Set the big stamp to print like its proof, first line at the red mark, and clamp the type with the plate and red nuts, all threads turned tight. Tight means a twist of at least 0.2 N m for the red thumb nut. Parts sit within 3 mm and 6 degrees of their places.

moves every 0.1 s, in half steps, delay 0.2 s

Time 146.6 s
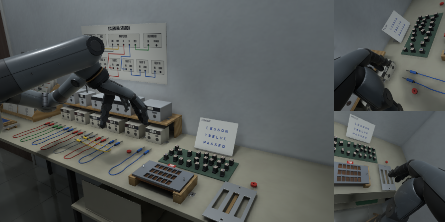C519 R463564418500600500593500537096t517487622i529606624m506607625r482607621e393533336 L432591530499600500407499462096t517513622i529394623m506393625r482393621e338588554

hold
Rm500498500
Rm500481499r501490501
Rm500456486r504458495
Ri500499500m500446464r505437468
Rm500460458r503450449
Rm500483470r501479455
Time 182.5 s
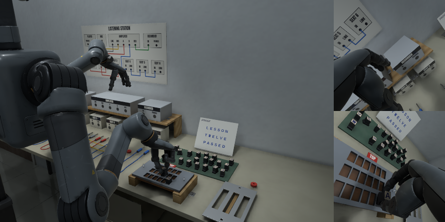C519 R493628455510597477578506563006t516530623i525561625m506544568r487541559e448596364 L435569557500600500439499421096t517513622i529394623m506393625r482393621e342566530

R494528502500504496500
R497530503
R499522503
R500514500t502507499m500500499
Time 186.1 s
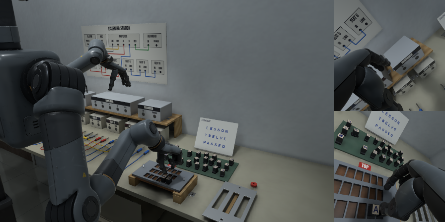C519 R502630460506600499583495555015t517525623i525568625m506544575r487540567e447596363 L435568556500600500439500421096t517513622i529394623m506393625r482393621e342566530

R593504563496520489500e552512591
R596512560498516494500e555502586
R600520554501508502500
R601530547504500509500
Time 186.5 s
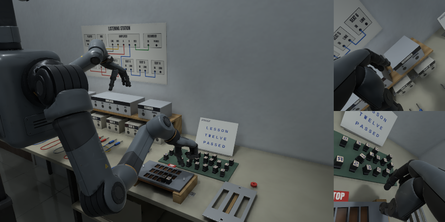C519 R522631473513599495590491543015t517525623i525568625m506544575r487540567e459599382 L435568557500600500439500421096t517513622i529394623m506393625r482393621e341566530

R597534542508496514500
R589534537508494514500
R568526525506494510500
R542516516505496507500
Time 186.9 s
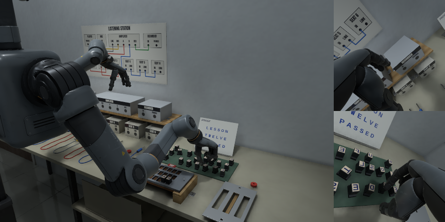C519 R542637482503600498590498544015t517525623i525568625m506544575r487540567e470595396 L435569557500600500439500421096t517513622i529394623m506393625r482393621e341566530

R520508507
hold
hold
hold
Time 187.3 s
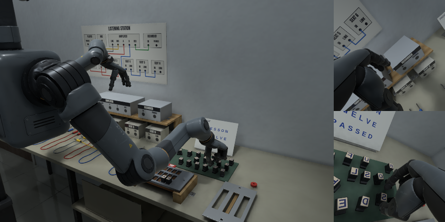C519 R548640484500600500589500545015t517525623i525568625m506544575r487540567e473593400 L435569557500600500439499421096t517513622i529394623m506393625r482393621e341566530

hold
hold
R504506499
R510512498
R510518498
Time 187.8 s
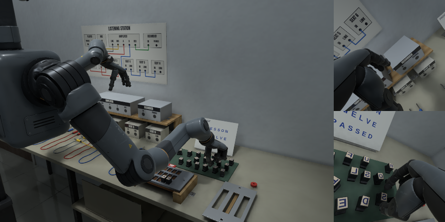C519 R548640484500600500589500545015t517525623i525568625m506544575r487540567e473593400 L435569557500600500439499421096t517513622i529394623m506393625r482393621e342566530

R508522499
R504522499
R503516501t500502500i500498500
R500508500t500505500i499495500
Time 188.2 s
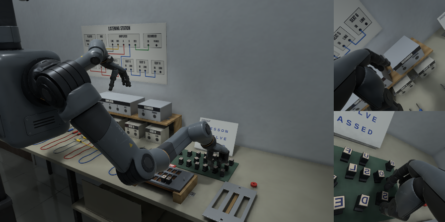C519 R550645484500600500589500545015t517525623i525568625m506544575r487540567e474593401 L435569557500600500439499421096t517513622i529394623m506393625r482393621e342566530

hold
Rt500504500i499495500
Rt500503500i499495500
Rt501500500i500498500
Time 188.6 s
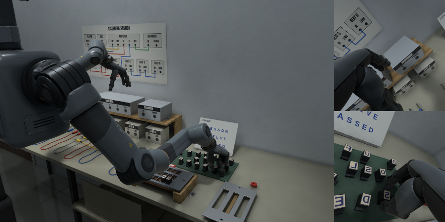C519 R550646484500600500589500545008t517529623i525563625m506544575r487540567e473593401 L435569557500600500439499421096t517513622i529394623m506393625r482393621e342566530

Rt501504499i500495498m500500498r500500498
Rm500500497r500500497
R500498500t500506499i499494499m500500497r500500497
R500482500m500500497r500500497
